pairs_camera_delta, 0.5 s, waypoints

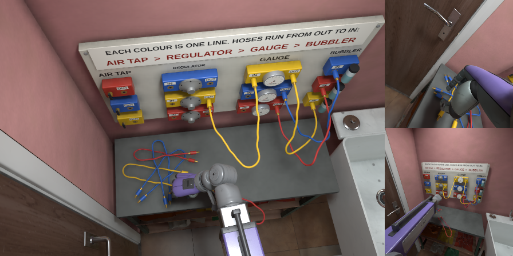R -36 235 1163, -7 41 91, -100 -1 -8, 9, tips 15 27 122, 15 67 122, 7 36 87, -9 31 78, -18 32 70. Base. Camera 1277, 0 -40 -92

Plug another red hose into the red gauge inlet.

position x=+45 y=+4 z=+54 rotation rx=+14.4 ry=-14.7 rz=-27.4 grip=-1 thumb thumb_x=+0 thumb_y=+0 thumb_z=+0 index index_x=+0 index_y=+0 index_z=+0 middle middle_x=+0 middle_y=+0 middle_z=+0 ring ring_x=+0 ring_y=+0 ring_z=+1 little little_x=+0 little_y=+0 little_z=+1 | base forward=+0 left=+0 turn_left=+0.0
